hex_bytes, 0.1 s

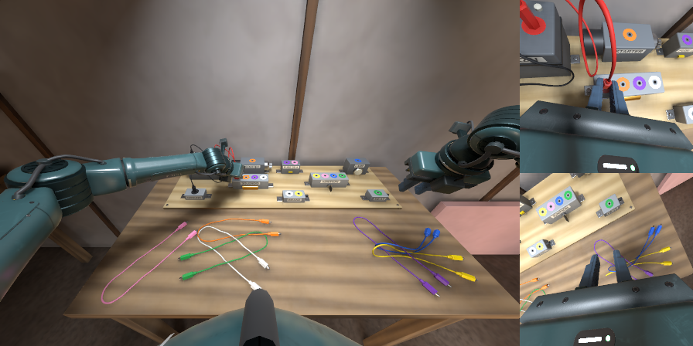R 383 298 322, 11 91 41, 97 1 -26, 26. L -95 432 548, 19 74 65, 96 0 -27, 13. Base. Head 0 38. Camera 513, 0 61 79, 100 0 0

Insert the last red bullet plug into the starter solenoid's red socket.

800800800800800800C407EA7FF818800800800FFF800800800800800
